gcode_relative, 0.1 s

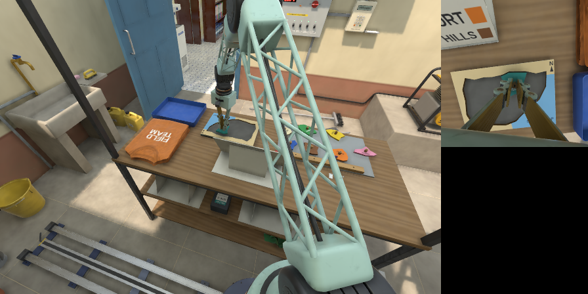R 937 -105 74, 0 0 -100, 78 62 0, 13. Base. Camera 57 186 826, 67 -21 -71, -30 -95 0

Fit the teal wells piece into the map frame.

G91 G1 X-0.1 Y0.2 Z-3.3 A0.0 B0.0 C0.0 S0.0
